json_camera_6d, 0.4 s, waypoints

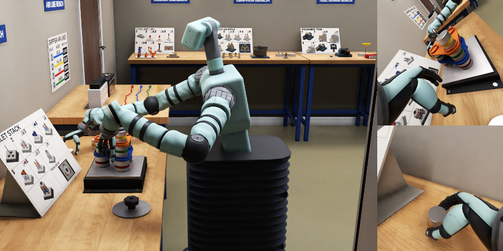R -530 121 1955, -2 95 -32, -100 -1 1, 49, tips 12 9 104, 17 70 105, 3 70 105. L -284 108 1556, 0 96 28, 56 24 -79, 58, tips 12 -4 105, 18 -74 105, 3 -74 105. Base. Camera 707, 0 -96 -28
{"right": {"position": [-0.530, 0.121, 1.955], "rotation": [-0.007, -0.318, -0.948, -1.000, -0.012, 0.011], "gripper": 0.049, "thumb": [0.012, 0.009, 0.104], "index": [0.017, 0.070, 0.105], "middle": [0.003, 0.070, 0.105]}, "left": {"position": [-0.284, 0.108, 1.556], "rotation": [0.827, -0.158, 0.540, 0.562, 0.235, -0.793], "gripper": 0.058, "thumb": [0.012, -0.004, 0.105], "index": [0.018, -0.074, 0.105], "middle": [0.003, -0.074, 0.105]}, "base": [0.000, 0.000, 0.000]}

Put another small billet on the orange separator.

{"right": {"position": [-0.530, 0.121, 1.955], "rotation": [-0.007, -0.317, -0.948, -1.000, -0.013, 0.011], "gripper": 0.032, "thumb": [0.013, 0.014, 0.105], "index": [0.017, 0.064, 0.105], "middle": [0.004, 0.066, 0.105]}, "left": {"position": [-0.284, 0.108, 1.556], "rotation": [0.827, -0.158, 0.540, 0.562, 0.235, -0.793], "gripper": 0.058, "thumb": [0.012, -0.004, 0.105], "index": [0.018, -0.075, 0.105], "middle": [0.003, -0.075, 0.105]}, "base": [0.000, 0.000, 0.000]}
